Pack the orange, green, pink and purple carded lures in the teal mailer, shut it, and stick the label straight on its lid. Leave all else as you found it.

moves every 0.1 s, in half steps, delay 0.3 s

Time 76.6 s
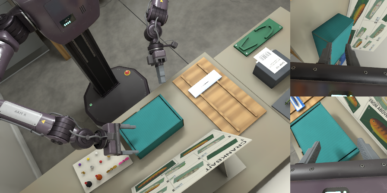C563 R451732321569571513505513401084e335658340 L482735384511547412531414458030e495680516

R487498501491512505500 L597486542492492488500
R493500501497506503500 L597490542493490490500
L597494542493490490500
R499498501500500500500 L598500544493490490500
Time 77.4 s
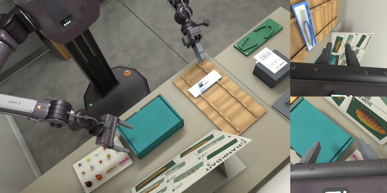C563 R446731321562577489484499401084e331655341 L526729403530534411520406471030e489670531

L594526536496486493500e514520471
L594530536496484493500
L594528534496484493500
L590532535496484493500
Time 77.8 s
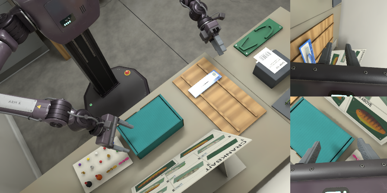C563 R446731321562577489484499401084e331655341 L548733412541528413516404476030e490673530

L583528533496486493500
L564522526499488496500
L543512518499492499500
L519502510499496499500
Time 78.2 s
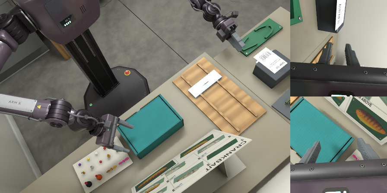C563 R446731321562577489484499401084e331655341 L570740419552523418514403481030e492679523

hold
hold
hold
hold
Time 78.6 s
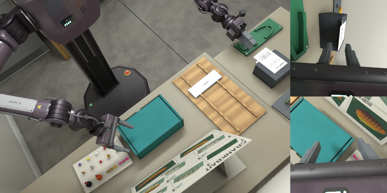C563 R446731321562577489484499401084e331655341 L581744424557521421513402483030e493683518

R496500498 L497498500
L496498498
R496500498
R497500500
hold
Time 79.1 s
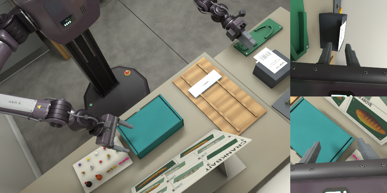C563 R446731321562577489484499401084e331655341 L581744424557521421513402483030e493683518

hold
R499498501500500500460 L506498489
R497498500500500500460 L516500475
R497498500500500500460 L520500466
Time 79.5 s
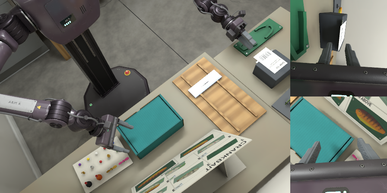C563 R446731321562577489484499401084e331655341 L580744423557521421513402483030e493683518

L523500463
L522500467
R497498500500500500460 L516500475500498497500
R496498501500500500460 L508498488
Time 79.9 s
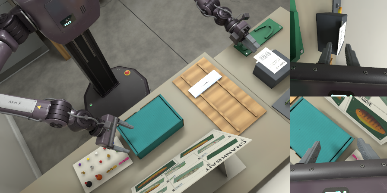C563 R446731321562577489484499401077e331655341 L585744418557521421513402483030e494686513

R497498503500500500460
R497498503500500500460
R499498501499500499460
R497500500499500499467
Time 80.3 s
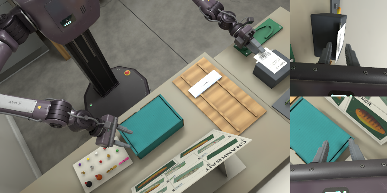C563 R446731321562578489484499401044e331655341 L588745413558521421512402483030e495689506

hold
hold
hold
L497496500500500500470
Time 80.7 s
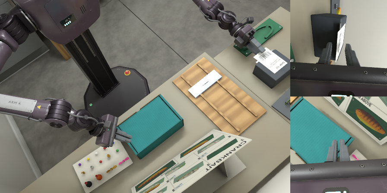C563 R446731321563577489484499401000e330655341 L588745413558521421512402483030e495689506

hold
hold
L496498501
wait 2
L493496507
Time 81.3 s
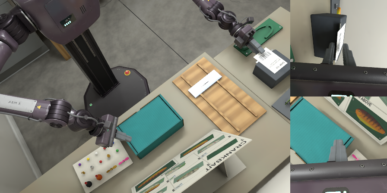C563 R446731321563577489484499401000e330655341 L588745413558521421512402483011e495689506

L485484516
L476468524501502501500
L472458525
L457460512500502500500
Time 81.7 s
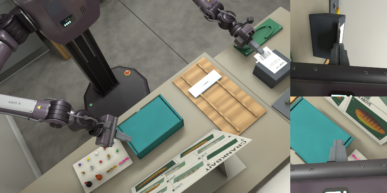C563 R446731321562577489484499401000e330656341 L588744413558520421512402484000e495689506

L434470486500504500500
L416478466500506500500
L408484454500506500500
L405486448500506500500e501492501
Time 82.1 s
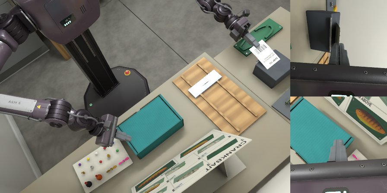C563 R446731321563577489484499401000e330655341 L581737418557521421512402483000e494682517

L405488448500506500500
L405488448500508500500
L405488448500508500500
L405488448497506500500
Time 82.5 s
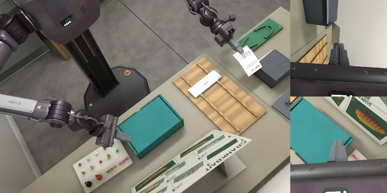C563 R446731321562577489484499401000e330655341 L562733408554521419512402482000e493678522

L405490448497506500500
L405490448500506500500
L405488448500506500500e509514468
L405492451500504500500
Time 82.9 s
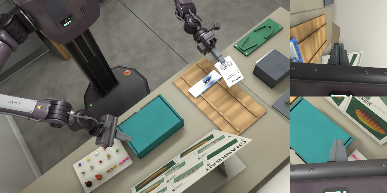C563 R446731321563577489484499401000e330655341 L541731396550521416511402482000e493679520

L406492450
L406494450500502500500
R499498501 L406494450
L405496451500498500500
